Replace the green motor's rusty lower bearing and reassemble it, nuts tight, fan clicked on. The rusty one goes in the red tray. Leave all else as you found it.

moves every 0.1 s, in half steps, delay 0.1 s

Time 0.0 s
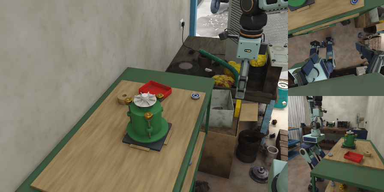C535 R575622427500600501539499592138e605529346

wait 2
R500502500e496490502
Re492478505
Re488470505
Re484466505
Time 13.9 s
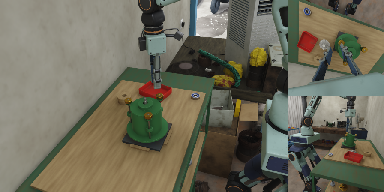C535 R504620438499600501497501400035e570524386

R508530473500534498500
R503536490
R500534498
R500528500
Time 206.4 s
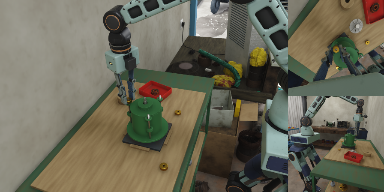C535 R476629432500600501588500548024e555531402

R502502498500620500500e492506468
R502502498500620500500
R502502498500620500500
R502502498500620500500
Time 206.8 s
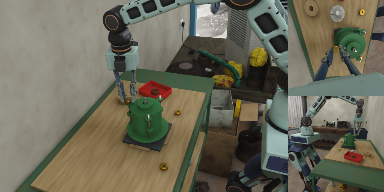C535 R476628432500600501592500461024e553533396

R502502498500618500500
R500502498500618500500
R500502498500622500500
R500502498500612500500
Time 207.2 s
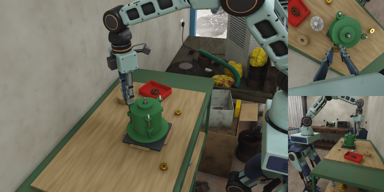C535 R476628432500600501526501404024e551535390

R500502500500568500500
R500502500500524500500
R500502500500504500500
hold
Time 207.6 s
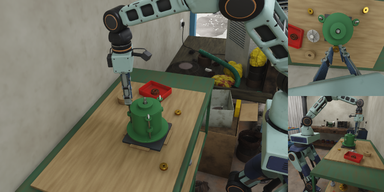C535 R476628432500600501496501400024e551536388

R500502500500500500511
hold
hold
hold
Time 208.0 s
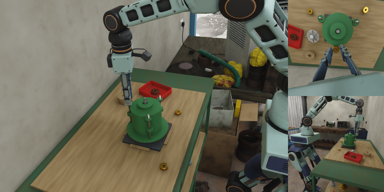C535 R476629432500600501496501400035e551536388

R500498500500496500500
R500486500500476500500
R500472500500452500500
R504454494500424500500e521482511
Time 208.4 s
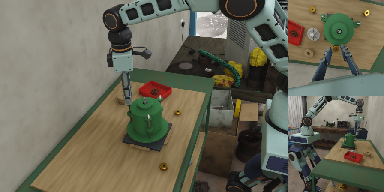C535 R476626432500600501514501401035e552535390

R511444483500402500500e533474512
R523452460500390500500e547466509
R534472441500390500500
R541490425500390500500
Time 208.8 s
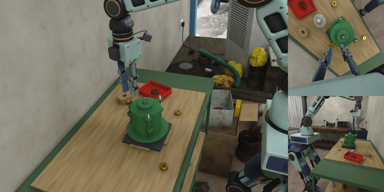C535 R481616424499600501579501439035e562528391

R546500417500390500500
R548508416500390498500
R548514416500390498500
R546520417500390498500
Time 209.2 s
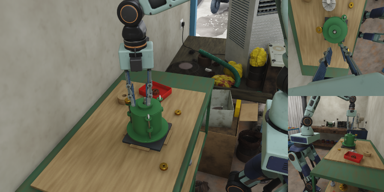C535 R491618406499600501598501518035e575521392

R545524421500390498500
R536538437500392498500
R527554454500390498500
R518570467498392498500
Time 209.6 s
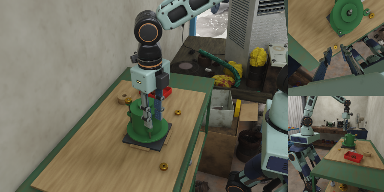C535 R499628391499600501543499590035e579519392

R516584471498396498500
R516590471500414500500
R516588473500436500500
R514578477498466500500
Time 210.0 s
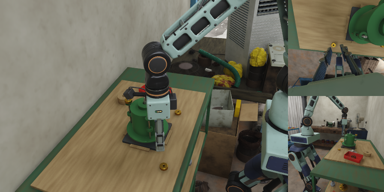C535 R502645385500600501490499600035e573522390

R509564483498490500500e471516482
R505546490
R504532494
R500516500
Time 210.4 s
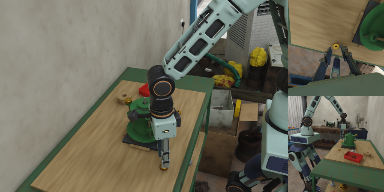C535 R504656383500600501486499599035e568525387

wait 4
R500500500
hold
hold
R500502500
R498506500
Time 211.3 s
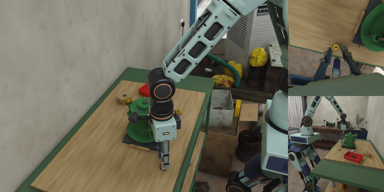C535 R504657383500600500486499599035e567525388

R498512500
R500518500
R500522500
R500522500
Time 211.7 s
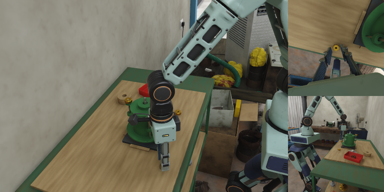C535 R503660383500600500486499599035e565527387

R500514500
R500508500
hold
hold
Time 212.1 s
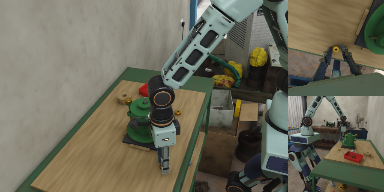C535 R503663383500600501486499599035e563527387

R502500500500500500478
hold
R500500500
hold
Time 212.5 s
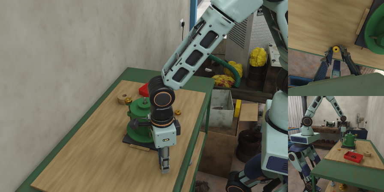C535 R503663383500600500486499599026e563527387

hold
hold
hold
hold
R500492500500478500500
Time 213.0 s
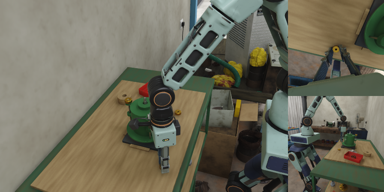C535 R503663383500600501486499599026e563527387

R500482502500454500500
R498468506500428500500
R497454508500410500500
R495440514500402500500
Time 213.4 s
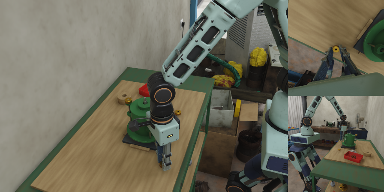C535 R503658383499600500447499585026e567525392

R491432519500398500500
R491430521502398498500
R494434523502400498500
R492434523500398498500
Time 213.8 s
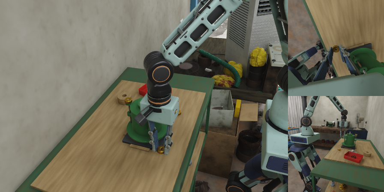C535 R502643387499600501403499525026e574521398

R492432523500398498500
R491432521500398500500
R492436523500400500500
R488444533500400498500
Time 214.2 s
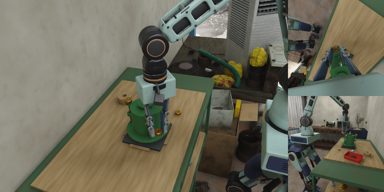C535 R500628392499600500413499451026e580519402

R483456545500402498500
R480474554500418500500
R480490556500442500500
R483504545502468500500
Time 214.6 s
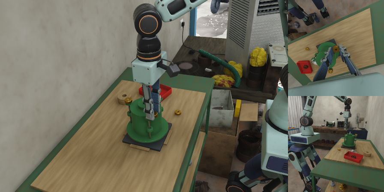C535 R496620402499600500461500408026e579519406

R486514531
R493518517
R499518508
R500510502
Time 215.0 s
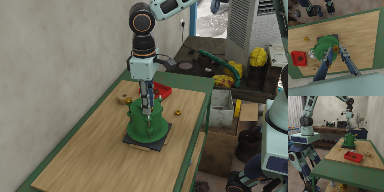C535 R494623408500600501469501405026e576520407

hold
hold
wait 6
R498502500
R496504500
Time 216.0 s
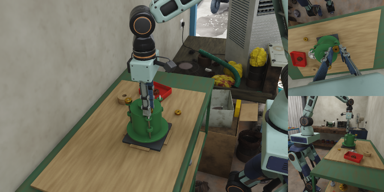C535 R494624409499600501469501405026e576520408

R496510500
R498516500e492504495
R500520500
R500518498498508500500
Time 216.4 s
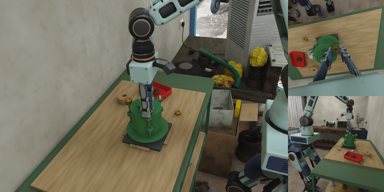C535 R493626409500600501469501405026e575521407

R500512500500550500500
R500504500500594502500
R500504500500614502500
R500504500500618502500
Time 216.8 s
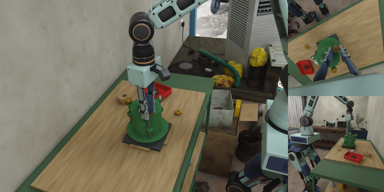C535 R494628409499600501429500430026e574521405

R500504498498620500500
R500504498498620502500
R500504498500620502500
R500504498500622502500
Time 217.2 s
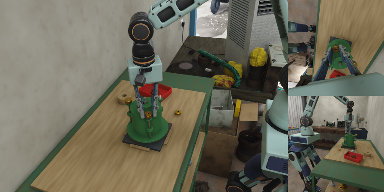C535 R494628409500600501403499523026e574521403

R500504498500620502500
R500504498500622502500e497500480
R500504498500620500500
R500504498500620500500
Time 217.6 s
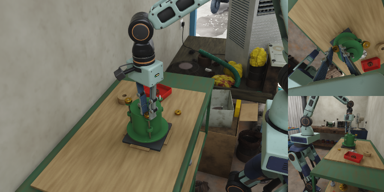C535 R494628409500600501457499590026e573521399

R500504498500620502500
R500504498500618502500
R500504498500620500500
R500504498500620500500
